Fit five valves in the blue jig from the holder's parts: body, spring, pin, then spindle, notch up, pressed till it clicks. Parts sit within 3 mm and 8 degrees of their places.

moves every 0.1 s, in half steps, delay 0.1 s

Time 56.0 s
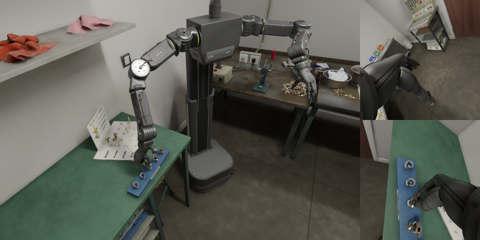C539 R445696410527596512411530465004t513527604i514550605m505537557r492534551l482534546e444596469 L645637468500600500456500590081t513510603i518411604m503410605r489410602l476412586e668589558

R501468503
R501476503
hold
hold
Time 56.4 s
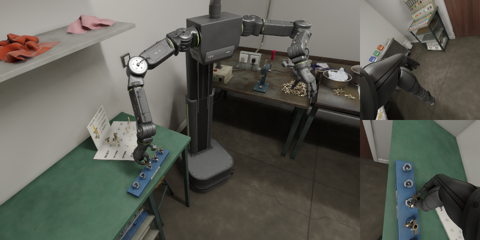C539 R445692410527596512411530465004t513527604i514550605m505537557r492534551l482534546e443594471 L644637468500600500456500590081t513510603i518411604m503410605r489410602l476412586e668589558

hold
hold
R501478503500504500500
R500458504499508502500
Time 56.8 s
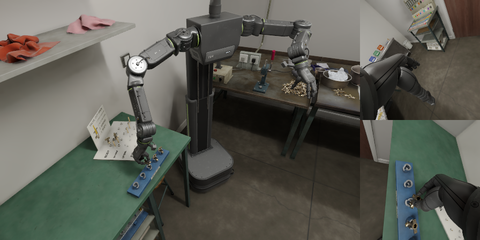C539 R445692410527596512411530465004t513527604i514550605m505537557r492534551l482534546e442594471 L645637468500600500456500590081t513510603i518411604m503410605r489410602l476412586e668589558

R501452505496524507500
R504460509494544510500e497480501
R507474511491562516500
R509486512489574519500
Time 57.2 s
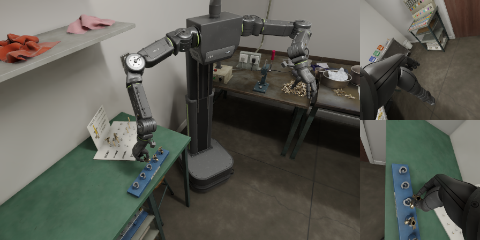C539 R445686410525597506406526478004t513527604i514550605m505537557r492534551l482534546e441591472 L644637468500600500456500590081t513510603i518411604m503410605r489410602l476412586e668589558

R509496512492580523500
R509502512492582526500
R509510512497582526500
R510518510498578524500
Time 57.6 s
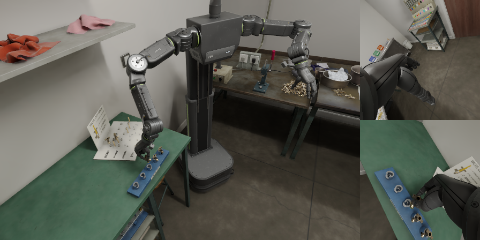C539 R446686412511599492404513524004t513527604i514550605m505537557r492534551l482534546e446593467 L645637468500600500456500590081t513510603i518411604m503410605r489410602l476412586e668589558

R508528509500564521500t501507499i500494499
R507534508501546514500
R506526506501528510500i501493498r500501499
R502514504t501505499i501493498
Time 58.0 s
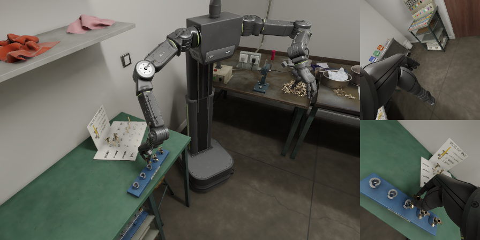C539 R447691412499600491414504551003t513528605i513551606m505537557r492534551l482534546e454599462 L645637468500600500456500590081t513510603i518411604m503410605r489410602l476412586e668589558

Ri501494498
hold
Rr500500501
hold
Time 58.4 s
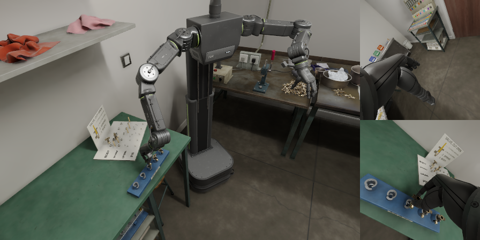C539 R447691412498600491416503553003t513528605i513550606m505537557r492535550l482534546e455600461 L644637468500600500456500590081t513510603i518411604m503410605r489410602l476412586e668589558

R501500503
R501504503
R501508503
R501510503
